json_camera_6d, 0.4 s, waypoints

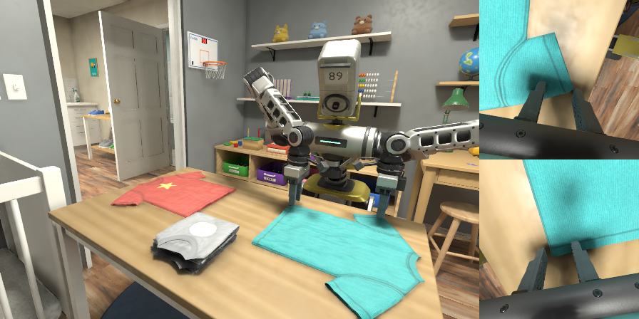R 181 130 796, -3 96 27, -55 21 -81, 36. L 428 154 729, -2 97 26, 55 -21 81, 39. Base. Camera 1143, 2 -96 -26
{"right": {"position": [0.181, 0.130, 0.796], "rotation": [0.838, 0.167, -0.520, -0.545, 0.210, -0.811], "gripper": 0.036}, "left": {"position": [0.428, 0.154, 0.729], "rotation": [-0.835, -0.160, 0.526, 0.549, -0.206, 0.810], "gripper": 0.039}, "base": [0.000, 0.000, 0.000]}

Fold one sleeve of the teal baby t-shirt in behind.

{"right": {"position": [0.181, 0.148, 0.800], "rotation": [0.838, 0.166, -0.520, -0.545, 0.209, -0.812], "gripper": 0.036}, "left": {"position": [0.428, 0.171, 0.733], "rotation": [-0.835, -0.161, 0.526, 0.550, -0.204, 0.810], "gripper": 0.039}, "base": [0.000, 0.000, 0.000]}
